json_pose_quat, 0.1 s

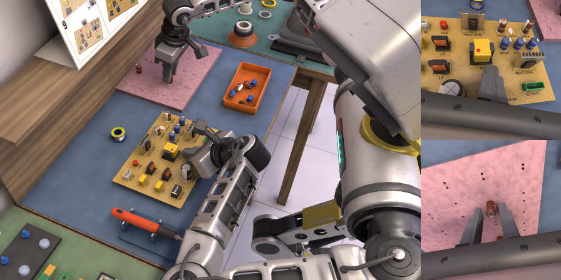R 495 -343 800, 15 -4 -99, 26 97 0, 26. L 402 -91 789, 67 -40 -63, -52 -86 0, 0. Base. Camera 292 487 1535, 7 -64 -76, -99 -14 3
{"right": {"position": [0.495, -0.343, 0.800], "rotation": [0.076, 0.131, 0.988, -0.010], "gripper": 0.026}, "left": {"position": [0.402, -0.091, 0.789], "rotation": [0.116, 0.869, -0.241, 0.416], "gripper": 0.000}, "base": [0.000, 0.000, 0.000]}

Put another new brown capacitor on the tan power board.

{"right": {"position": [0.495, -0.343, 0.797], "rotation": [0.076, 0.131, 0.988, -0.011], "gripper": 0.000}, "left": {"position": [0.402, -0.090, 0.782], "rotation": [0.113, 0.873, -0.242, 0.408]}}
